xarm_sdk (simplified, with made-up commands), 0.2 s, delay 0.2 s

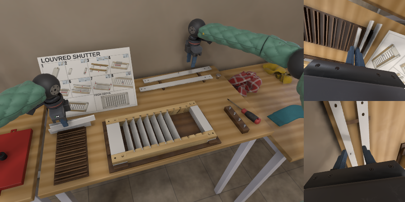R 996 -307 109, 0 0 -100, -100 -3 0, 47. L 741 392 97, 3 0 -100, 100 8 3, 5. Base. Camera 139 194 736, 68 -21 -70, -29 -96 1
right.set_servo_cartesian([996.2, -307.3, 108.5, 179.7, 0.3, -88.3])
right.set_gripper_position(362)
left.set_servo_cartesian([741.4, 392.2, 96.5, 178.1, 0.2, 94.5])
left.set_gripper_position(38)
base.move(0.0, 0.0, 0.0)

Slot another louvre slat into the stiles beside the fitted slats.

right.set_servo_cartesian([997.0, -307.7, 107.6, 179.7, 0.4, -88.3])
left.set_servo_cartesian([719.7, 292.1, 97.7, 172.1, 0.6, 109.7])
left.set_gripper_position(0)
base.move(0.0, 0.1, 0.0)
